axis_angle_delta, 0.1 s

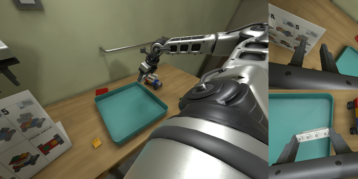R 374 -480 923, 37 -1 -93, -4 -100 0, 63. L 522 12 1078, 39 6 -92, 14 -99 0, 30. Base. Head -50 40. Camera 95 -65 1243, 49 -58 -64, -76 -64 0

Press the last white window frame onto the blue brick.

right position: -0.5 -5.4 -0.4; rotation: 0.07 0.81 -0.58 1.7; gripper: 5.3
left position: 0.0 0.0 0.0
base: 0.0 0.0 0.0
